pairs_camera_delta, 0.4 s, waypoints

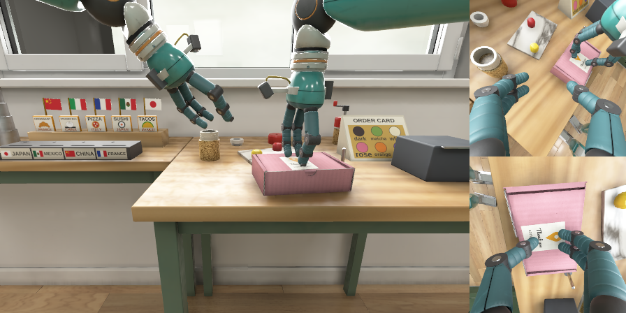R 122 -6 420, -1 94 33, -9 -33 94, 31, tips 0 -23 145, 12 24 147, -12 24 146. L -40 -78 427, 60 63 49, 61 5 -79, 60, tips 0 39 145, 12 -38 147, -12 -38 146. Base. Head 8 16. Camera 174, 0 -96 -28

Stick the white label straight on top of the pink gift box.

R: position x=+0 y=-2 z=-1 rotation rx=+0.2 ry=+0.0 rz=+0.1 grip=-2 thumb thumb_x=+0 thumb_y=+0 thumb_z=+0 index index_x=+0 index_y=+1 index_z=+1 middle middle_x=+0 middle_y=+1 middle_z=+0 | L: position x=-1 y=+1 z=+1 grip=-1 thumb thumb_x=+0 thumb_y=+0 thumb_z=+0 index index_x=+0 index_y=+0 index_z=+0 middle middle_x=+0 middle_y=+0 middle_z=+0 | base forward=+0 left=+0 turn_left=+0.0 | head pan=-0.8 tilt=+0.1
